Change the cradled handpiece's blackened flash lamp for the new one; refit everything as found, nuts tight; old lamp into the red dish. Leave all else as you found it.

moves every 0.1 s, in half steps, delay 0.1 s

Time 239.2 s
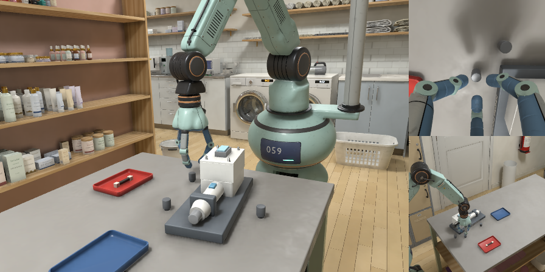C515 R489572453501600500567500426032t500477647i521512647m479512647e532441491

hold
R502500501
hold
R500510500
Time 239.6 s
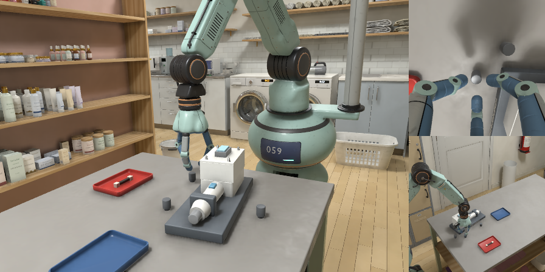C515 R489572453500600500569500427032t500476647i521512647m479512647e531442490

R497526501
R497534501
R500532500
R500522500499500502500
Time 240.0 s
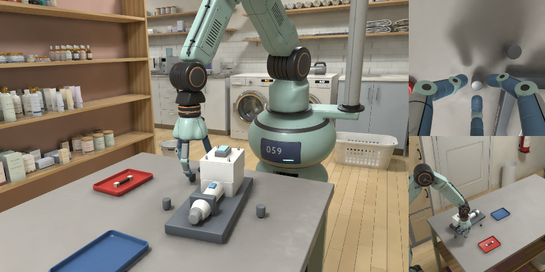C515 R489578453500600501569500427032t500476647i521512647m479512647e529445488

hold
hold
Rt500501500i499499500m501499500
Rt500505500i496497500m504497500
hold
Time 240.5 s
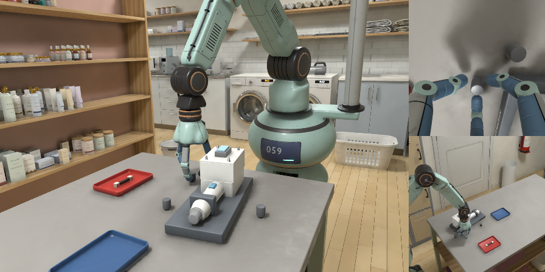C515 R489580453500600500569500427032t500476647i521512647m479512647e528446487

Rt500505500i495497500m504498500
Rt500505500i495497500m505498500
Rt500502499i497499499m502499499
Rt500506497i492496496m508495496
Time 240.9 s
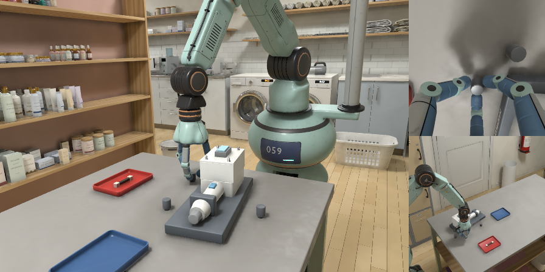C515 R489580453500600500569500427020t500482647i516509647m484509647e528446487

Rt500503499i496498498m504498498
Rt500507498i491495496m509495496
Rt500511495i485492492m515492492
Rt500512494i484491491m516491491
